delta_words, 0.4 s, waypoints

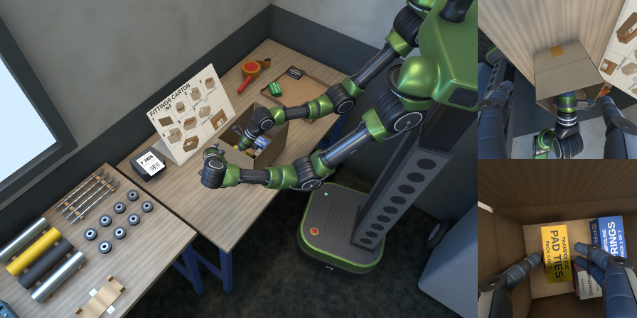R 20 1268 947, -18 94 27, 62 -10 78, 51, tips 0 -34 145, 12 34 147, -12 33 146. L -39 1117 790, 36 78 52, -58 -25 77, 126, tips 0 75 146, 12 -74 147, -12 -74 146. Base. Camera 1368, 0 82 58, 100 -1 0

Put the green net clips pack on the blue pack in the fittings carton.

R right 2 up 121 away 23 tipaway 0 open 1t500499500i500500500m500500500 L right 0 tipaway 0i500500500m500500500 B500500500
